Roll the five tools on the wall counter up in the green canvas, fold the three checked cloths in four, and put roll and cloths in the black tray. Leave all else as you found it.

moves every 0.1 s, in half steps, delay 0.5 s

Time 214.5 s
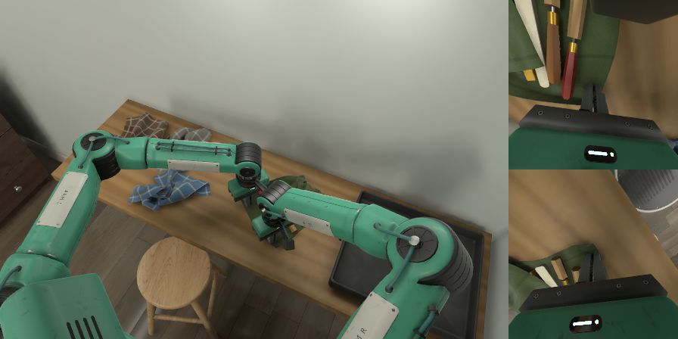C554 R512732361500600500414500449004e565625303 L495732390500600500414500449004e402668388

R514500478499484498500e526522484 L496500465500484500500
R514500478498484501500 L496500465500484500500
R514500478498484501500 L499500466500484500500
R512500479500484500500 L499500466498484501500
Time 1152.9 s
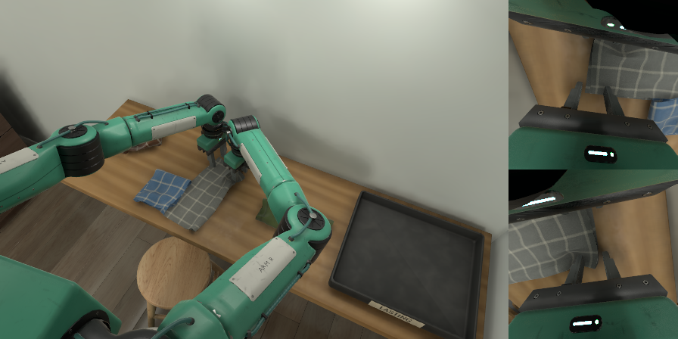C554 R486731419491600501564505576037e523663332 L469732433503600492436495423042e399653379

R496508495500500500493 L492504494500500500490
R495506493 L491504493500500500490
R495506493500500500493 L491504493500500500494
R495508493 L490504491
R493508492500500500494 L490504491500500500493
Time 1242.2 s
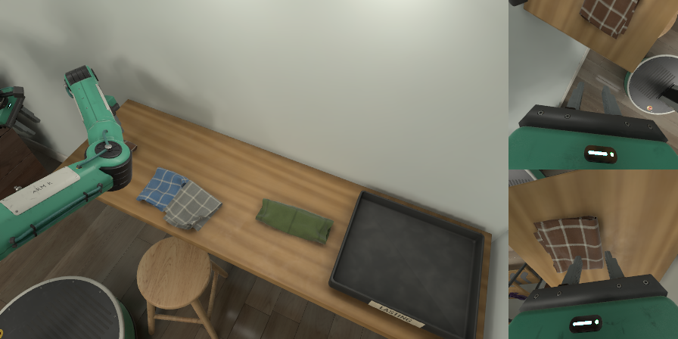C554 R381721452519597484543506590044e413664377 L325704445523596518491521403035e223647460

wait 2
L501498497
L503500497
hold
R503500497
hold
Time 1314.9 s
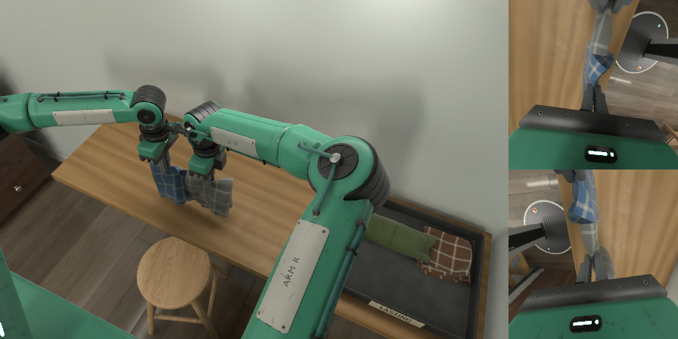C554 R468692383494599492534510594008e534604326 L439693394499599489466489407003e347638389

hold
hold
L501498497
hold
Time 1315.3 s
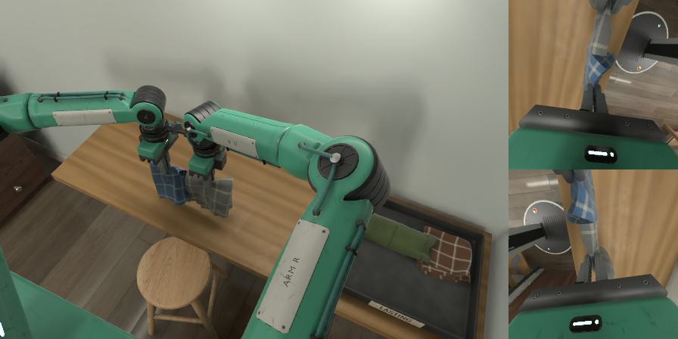C554 R468692383494599492534510594008e534604326 L439693394499599489466489407003e347638389

hold
B500500498
B500500489
B500500474
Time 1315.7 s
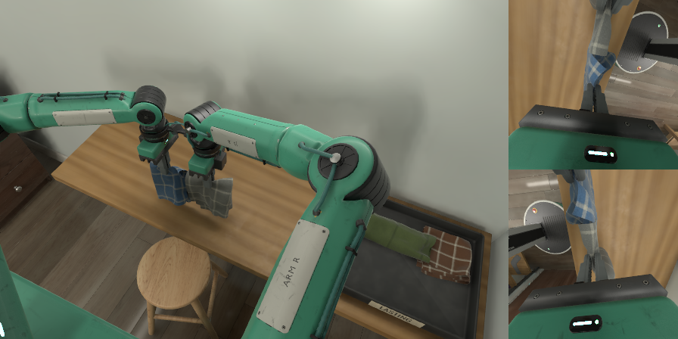C554 R468692383494599492534510594008e534604326 L439693394499599489466489407003e347638389

B500500458
B500500445
B500499435
R501498496 B500499430
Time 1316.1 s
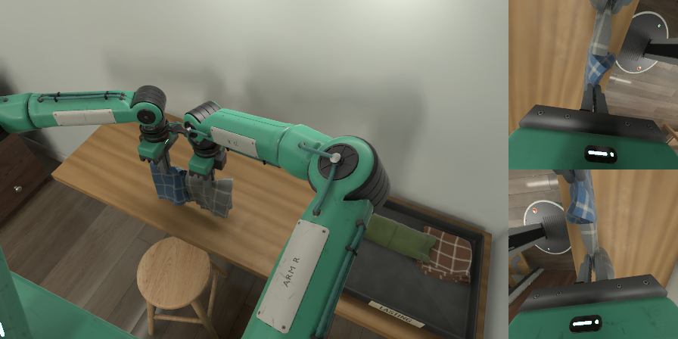C554 R468692383494599492534510594008e534604325 L439693394499599489466489407003e348638389

B500500427
B500500428
B500500433
B500499441
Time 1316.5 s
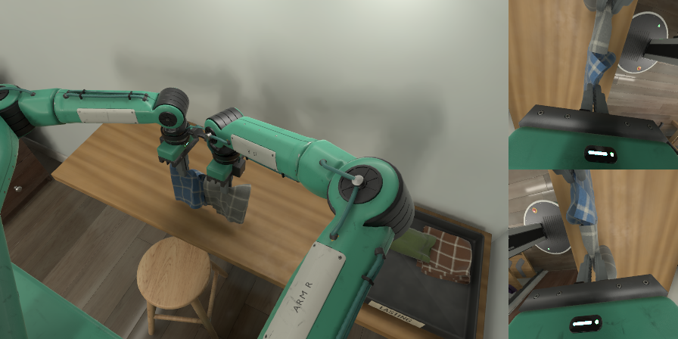C554 R483692377494599492544510589008e542604313 L455693392498599489456489411003e364638397

B500500452
B500500466
B500500482
hold
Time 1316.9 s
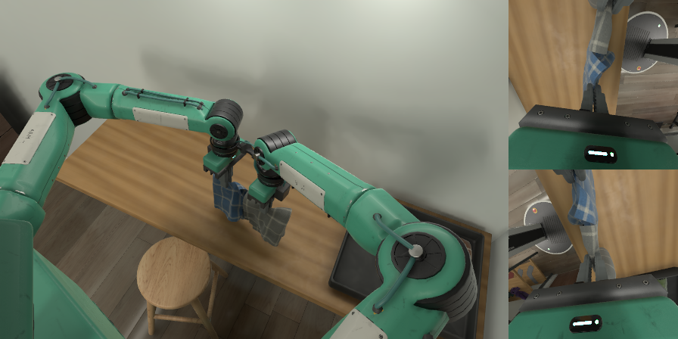C554 R511692360492599494564510577008e553604281 L487693381495599490436489424003e402638407

hold
hold
hold
hold
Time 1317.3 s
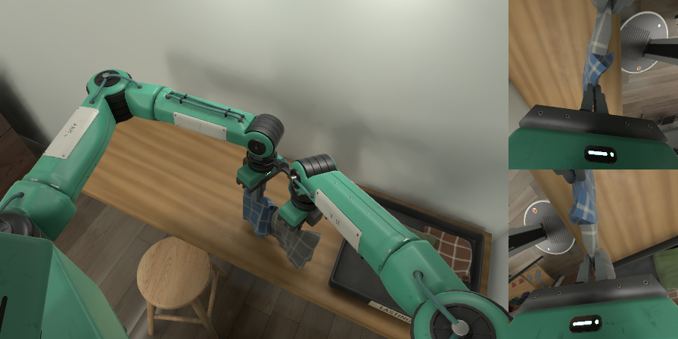C554 R524692348491599495573510568008e556604267 L503693372494599491427489432003e419638409

hold
hold
hold
hold
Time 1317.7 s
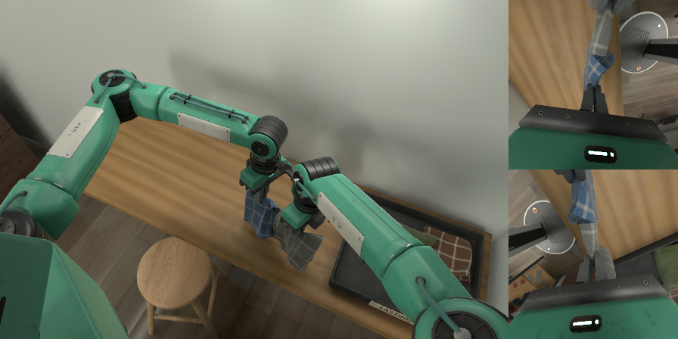C554 R524692348491599495573510568008e556604267 L503693372494599491427489432003e419638409

hold
hold
hold
hold
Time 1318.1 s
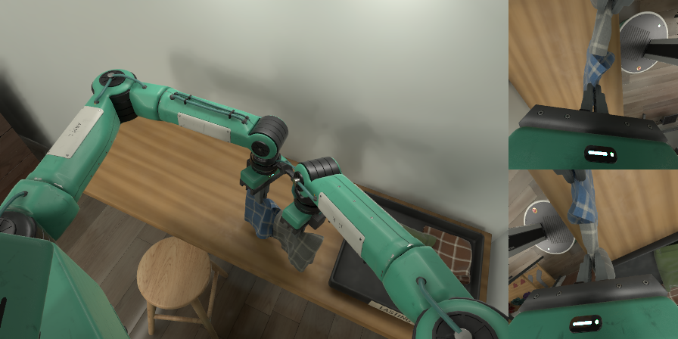C554 R524692348491599495573510568008e556604267 L503693372494599491427489432003e419638409

hold
R510498481500498500500 L510498480500498500500
R526498465498496501500 L521496463498496501500
R544496444496492501500 L536496441499492503500
R556496431496490501500 L546496427497490503500
R563496425494488502500 L551496416497490503500
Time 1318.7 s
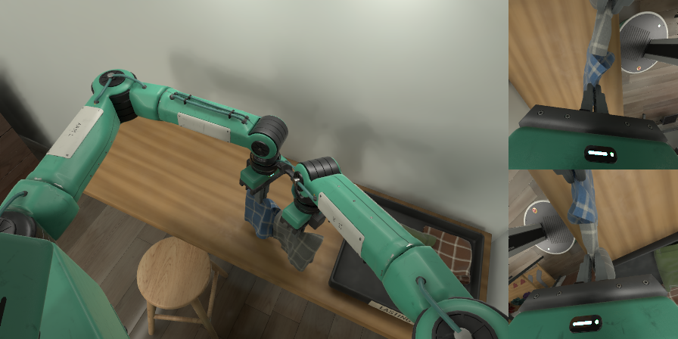C554 R524692348491599495573510568008e556604267 L503693372494599491427489432003e419638409

R563496427494488502500 L553496420496490501500e577502471
R563498431494488502500 L551496423498488501500e577500467
R562498434494488502500 L552498425496488501500e573498466
R563498433494488502500 L554498424496488501500
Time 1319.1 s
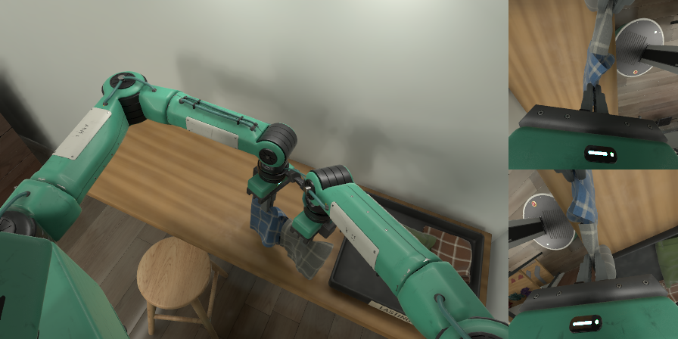C554 R532692339491599493569511571008e561604258 L510693361493599489431487429003e430639406

R565498433494488502500e520508442 L556498423494488502500
R566496434496488501500 L556496423494488502500
R563500433494486502500 L556500423496486501500
R565502437495486504500 L557502427497486503500
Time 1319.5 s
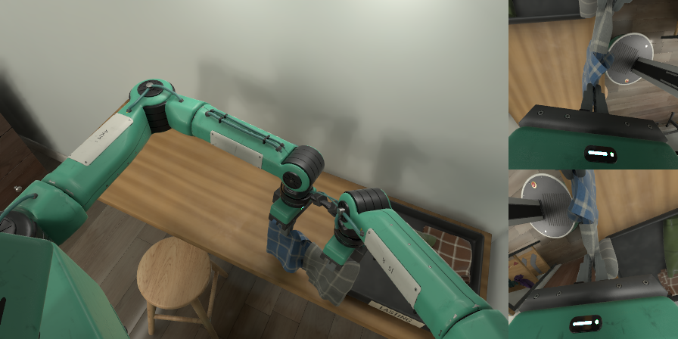C554 R544692326490599489563515576008e566604248 L520692347492599487437485424003e441639401

R567502443495488504500 L561500432494486502500
R571504448494488502500 L562502436494486502500
R571506454494488502500 L564506441494488502500
R567510462494488502500 L559512450494488502500
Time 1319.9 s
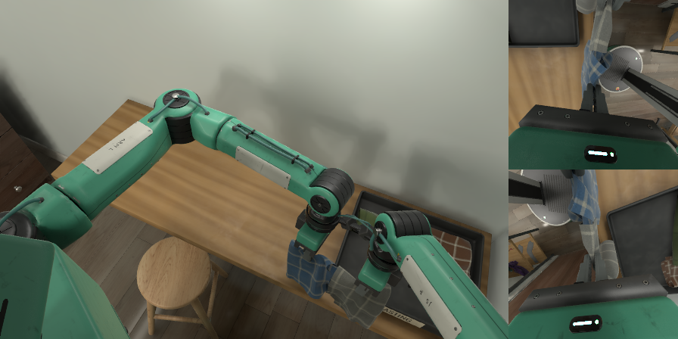C554 R558692312490598485556518581008e571605234 L532692331492598483444481419003e457639393

R557516469496490501500 L551518459496490501500
R543516477496492499500 L539516472497492499500e532506459
R528512484497494499500 L528512482497494499500
R514504493e501502508 L512504492
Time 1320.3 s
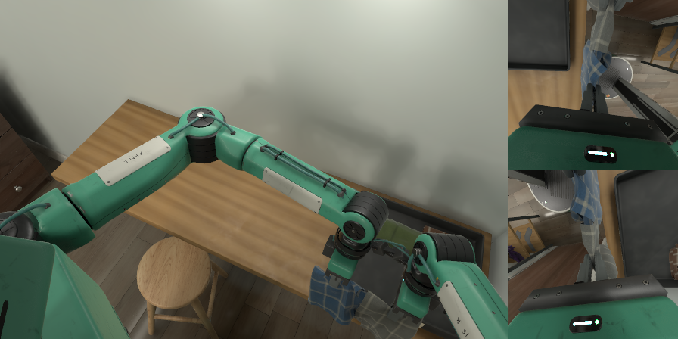C554 R573693301488597481547523585008e573608224 L546693317491597479453477415003e470641381

hold
R496496501
hold
L498498501
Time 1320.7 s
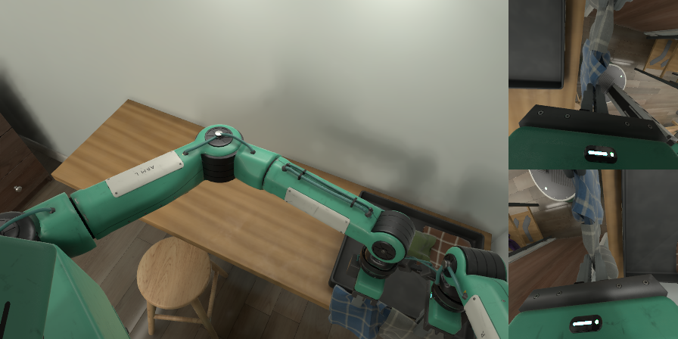C554 R585696295488597477541526587008e575612220 L556697309492597476459475413003e480644370

hold
R496498501
R494498502
hold
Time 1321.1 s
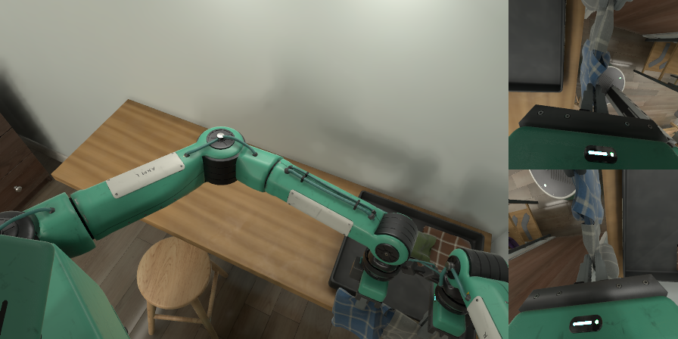C554 R586697294489597477541525588008e575612220 L557698308492597475459474412003e481644368

hold
hold
hold
hold
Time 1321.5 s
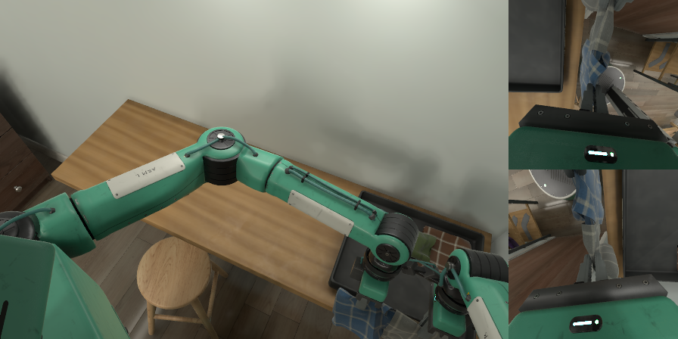C554 R586697294489597477541525588008e575612220 L558698308492597475459474412003e481644368

hold
hold
hold
hold
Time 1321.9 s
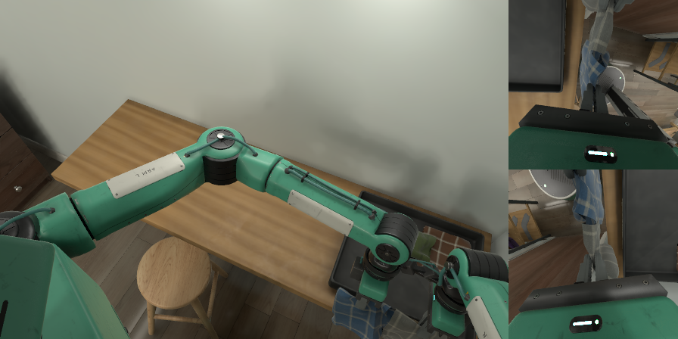C554 R586697294489597477541525588008e575612220 L558698308492597475459474412003e481644368

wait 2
R501510504498500501500 L499510504
R505522507 L505522509498500501500
R510530516498500501500 L510532518
R513530525 L513530525
R517522536 L514524535
R518514545 L518514545
R522508552 L520510552
R522510552501500497500 L523508553502498499500
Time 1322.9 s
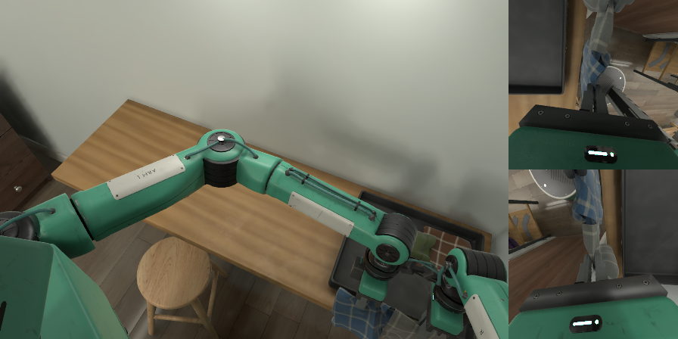C554 R587700295488596476541526587008e575613222 L559701309492596475459473413003e481645368

R522512552 L522512552
R521514548503500497500 L522514550504500499500
R521516548 L521518548
R520520546504500499500 L520520546
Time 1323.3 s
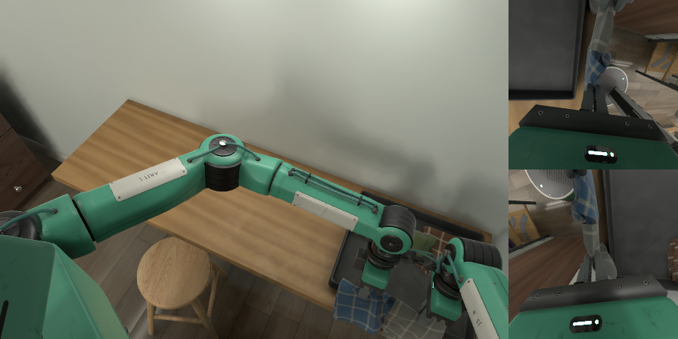C554 R592705305488596476541527587008e574619234 L563706319491596474459473413003e481648367

R518524545504500499500 L518524547503500497500e514502480
R520524544505500496500 L518524547505500496500
R520526544507500495500 L518526545507500495500
R517528543507498495500 L517530543508498497500
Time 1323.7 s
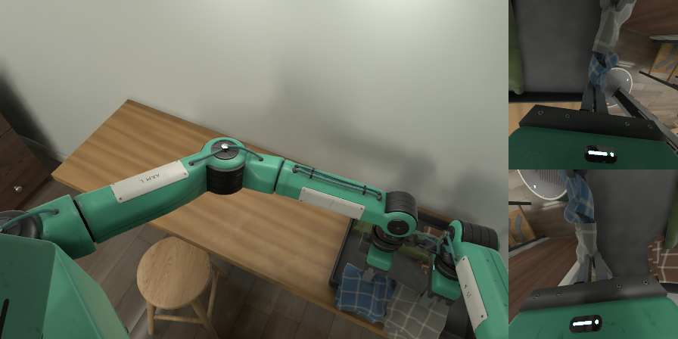C554 R597708314489597477541525588008e573623242 L568709328492597476459475412003e482649366

R516532539507498495500 L516532541509498497500
R515536537507500495500 L515534537509500495500
R513534531507500495500 L513536531507500495500
R509532525507500495500 L509532525507500495500
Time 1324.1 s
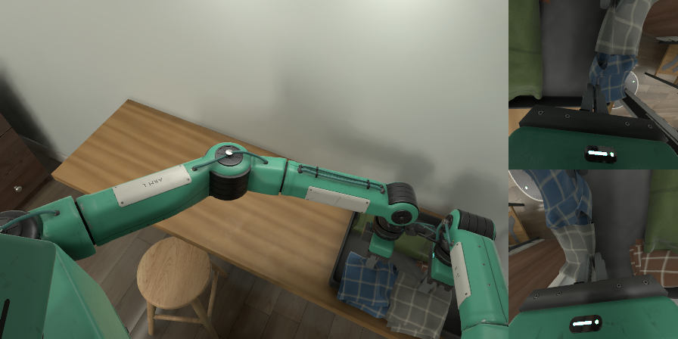C554 R601713324490597480541522588008e570630253 L573714338493597478459477412003e484650363

R505524515507500495500 L503524516507500495500
R501518508505500496500 L500518511506500498500
R499508503503500497500 L498508505504500499500
hold
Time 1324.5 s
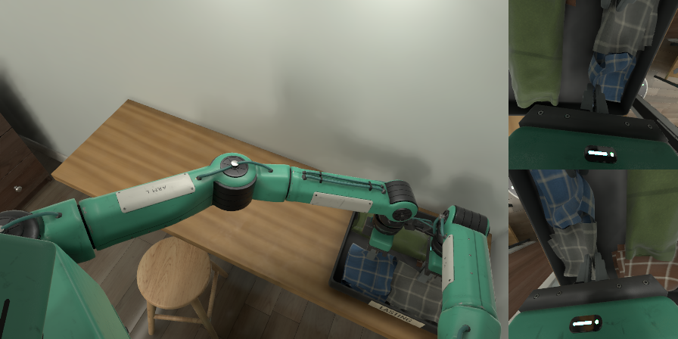C554 R605721333492599485541517589008e566638262 L577722346496599483458483411003e486653358

hold
hold
hold
hold
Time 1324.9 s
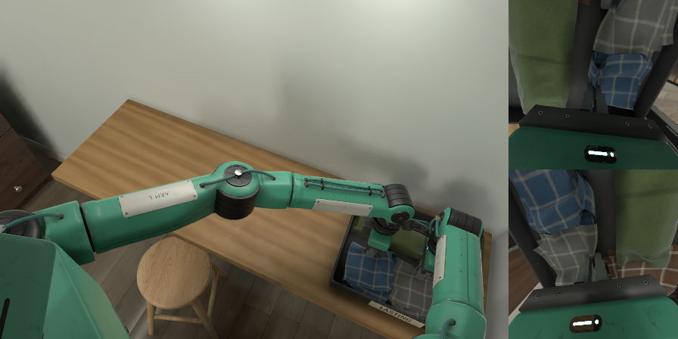C554 R607726336495599489542512590008e563643265 L579727350497599488458488410003e488655353

L494498500
R495496498 L492496501
hold
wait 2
R498500501 L497500503
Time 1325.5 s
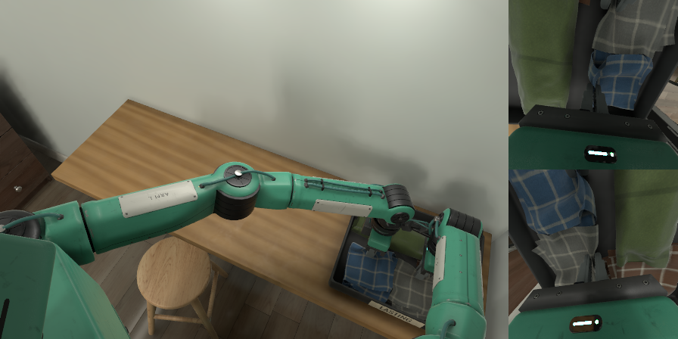C554 R607727336495599489542512590008e563643265 L579727350498599488458488410003e488655354

R500500506502500499500 L498500507502498499500
R501502510 L499502509
R501500508501500497510 L500500511502500499510
R499500504501500497505 L498500507
hold
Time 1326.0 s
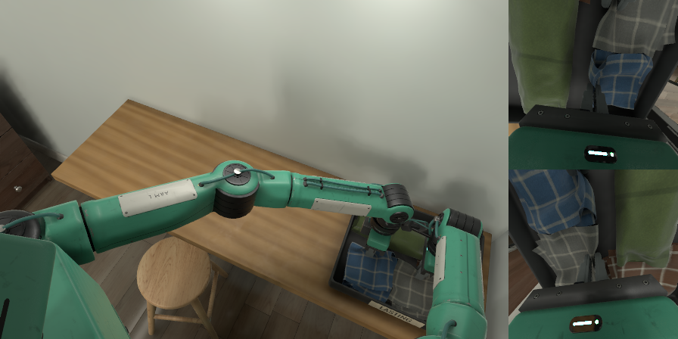C554 R607726336495599489542512590008e564643265 L578727350498599488458488410003e487655355

R495498498
hold
hold
hold
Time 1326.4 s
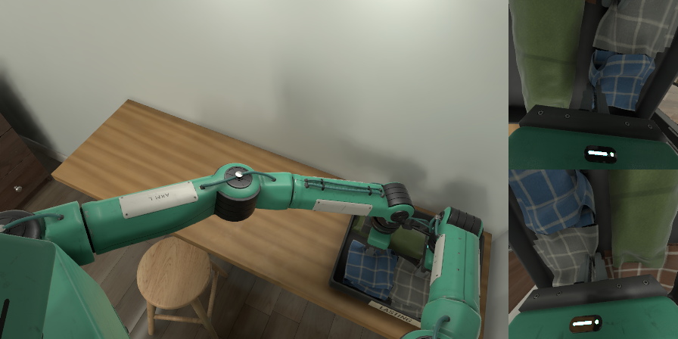C554 R608727338495599490542511590012e562645267 L579728352498599488458489410013e488656353

hold
hold
hold
hold
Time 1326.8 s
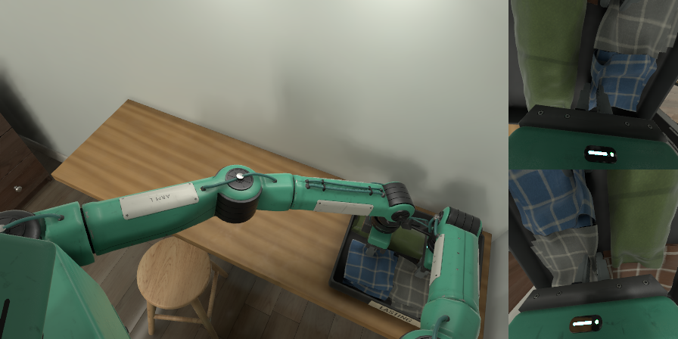C554 R608727338496599491542510590013e562645267 L579728352498599489458489410013e488656352

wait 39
R495496498500500500513 L493496498501500497513
hold
L494496500500500500500
L496498499
R497494499 L496496499
R497480499502500499500 L495480498502500499500
R496462499502500499504 L494462500502500499504
R497452497502500499500 L494452500501500497500
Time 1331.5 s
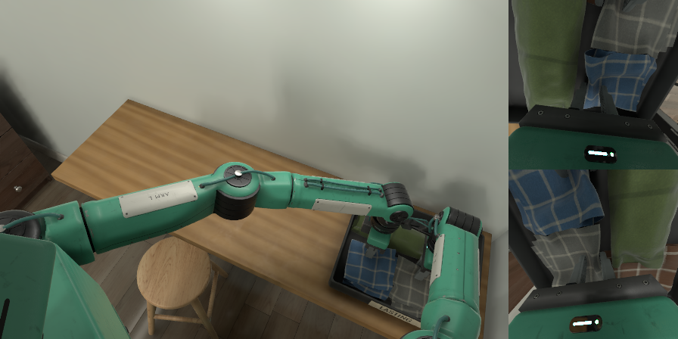C554 R608727338496599491542510590026e562645267 L579728352499599489458490410026e487656354

R495452498502500499513 L493452498501500497513
R492448494504500499500 L492448494504500499500e496468514
R488444489505500496514 L488446489506500498513
R488442485507500495500 L485442486506500498500
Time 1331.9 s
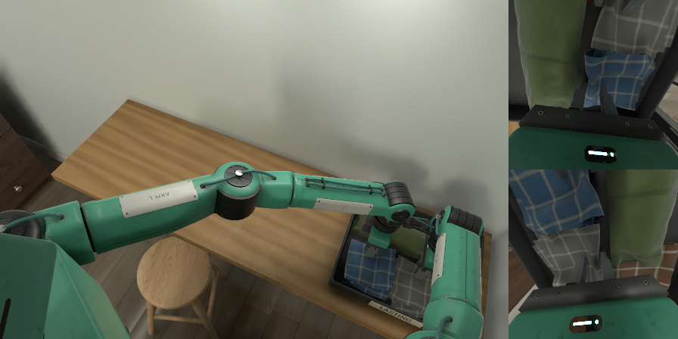C554 R608725338496600491542510590028e562644267 L580726352498599490458490410026e488655353

R486442486506500498513e511456471 L485442486506500498513
R485440488506500498500 L485442488505500496500
R486446490506500498500 L486446490505500496500
R491466493 L489466493
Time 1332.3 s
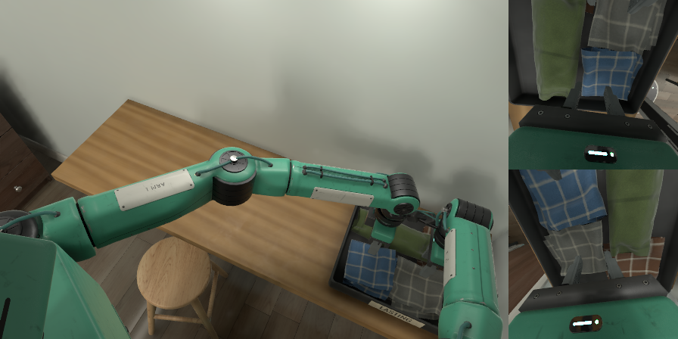C554 R607713337497600494542507590057e567634260 L579714351500600493458493410056e485647361

hold
R497498499
hold
hold
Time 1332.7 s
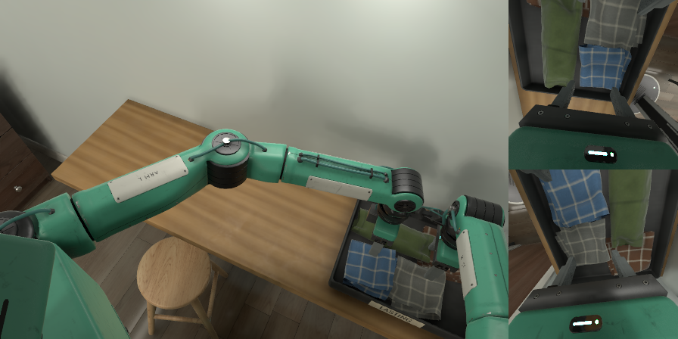C554 R605702334499600498542502591070e570623251 L576703349502600497458498409069e482640366

hold
R490486497502500499504 L482484502502500499504
R484474497502500499511 L466472506502502499512
R473458497501500497500 L446460508504504499500
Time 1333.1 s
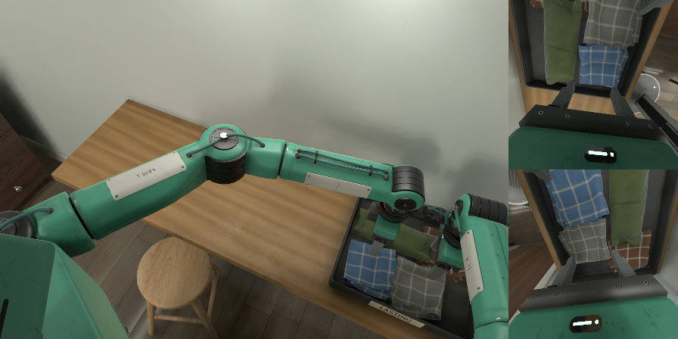C554 R605701334499600499542502591070e570622251 L576701348502600497458498409069e482640366

R463452496503500497507 L429454510504504499507
R456450494 L422450513505504496500e447466561
R454456495504500499507 L421454511505504496507
R452464496504500499500 L420462509504504499500
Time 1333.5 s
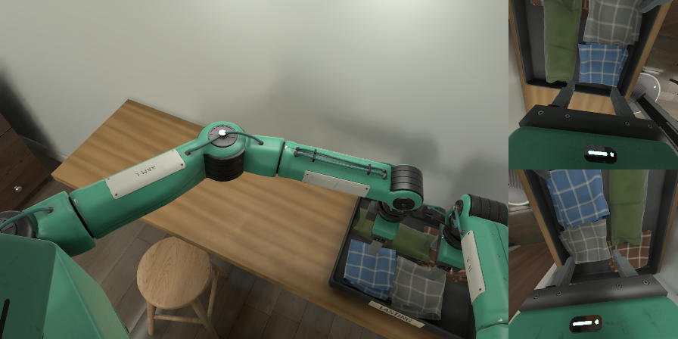C554 R604699334499600499542501591081e570622250 L574700349502600498458499409079e482639367

R452468496504500499504 L420470509504504499503
R448476497503500497500e495472493 L419478510504506499500
R446480498501500496503 L417480510504508499504
R442482497501498496500 L417482510502508499500
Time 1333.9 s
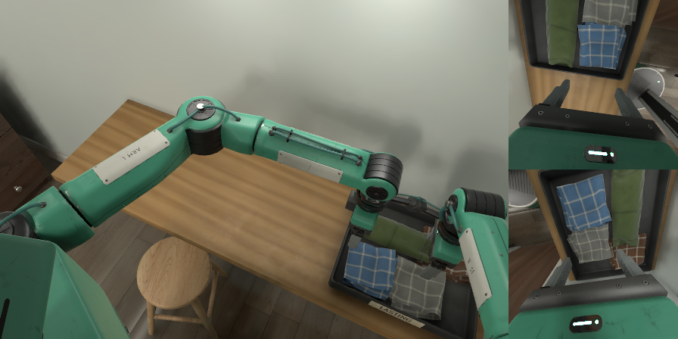C554 R595689333501600501542498591095e570613243 L559690351505600502455504411095e468631383

R438484498501498496504 L414484509501506497504
R436484499501500496500 L414486509501506497500
R432488500499500496503 L416488508501506497500e435490531
R437490501499498496500 L422492506502506499500e438494528
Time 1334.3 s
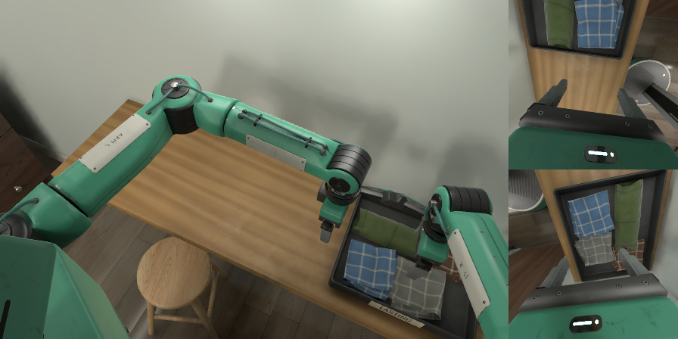C554 R585684332504600503542495591102e570606240 L542684353507600505451507413102e455628393

R443494501501498496500 L430494506502506499504e448496520
R456496501 L446498504502504499500e460502514
R468496499 L465498502502504499500
R485498499 L481498500
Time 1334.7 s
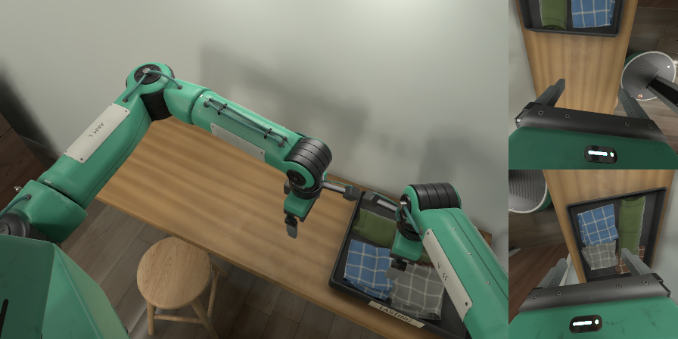C554 R572681332507600503541494591109e568601239 L525682355510599505447510415106e440626401

R495498498500500500500
hold
hold
hold
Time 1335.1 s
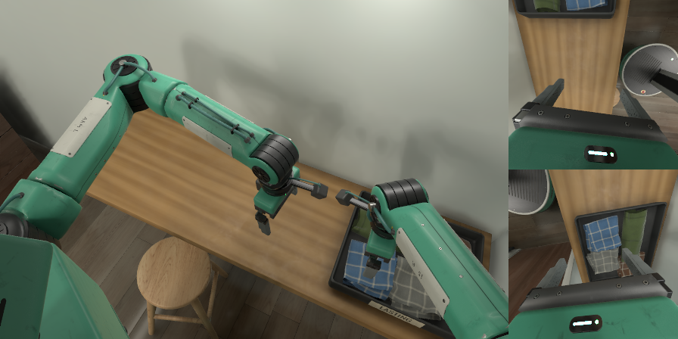C554 R563680332509599504540493591109e566598240 L513681356511599506445512418110e430626405

hold
L501500497
R500500500
L501500497
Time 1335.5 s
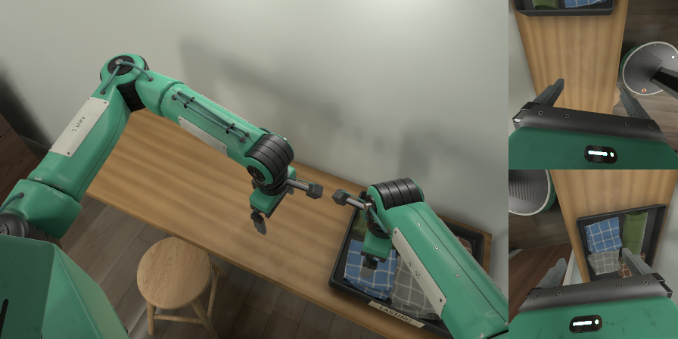C554 R562680332509600504540493591109e566598241 L513681356511599506444511418110e430626405

hold
hold
hold
hold
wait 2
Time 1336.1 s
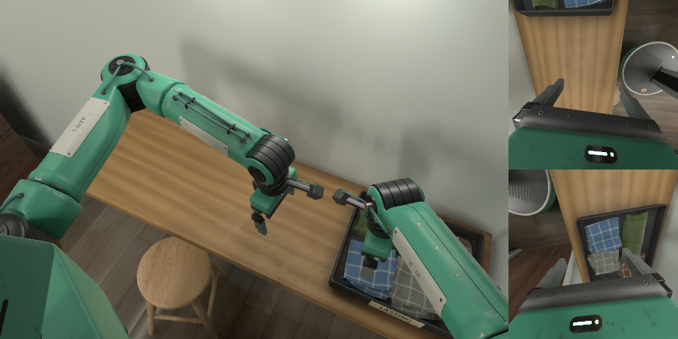C554 R562681332509600504540493591109e566598241 L513681356511599506444511418110e430626405

hold
hold
hold
hold
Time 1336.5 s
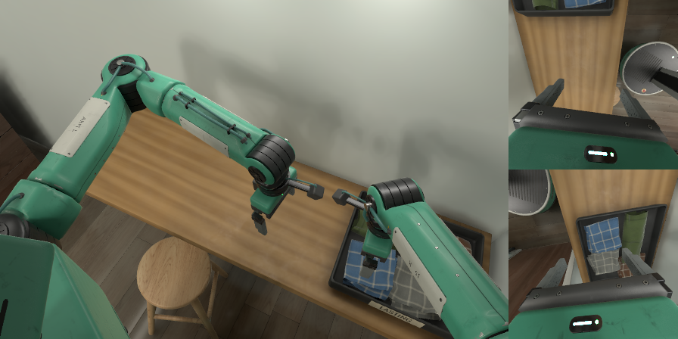C554 R562681332509600504540493591109e566598241 L513681356511599506444511418110e430626405

hold
hold
hold
hold
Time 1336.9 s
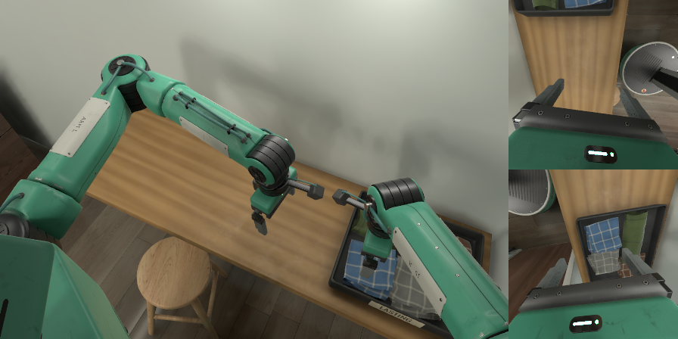C554 R562681332509600504540493591109e566598241 L513681356511599506444511418110e430626405

done
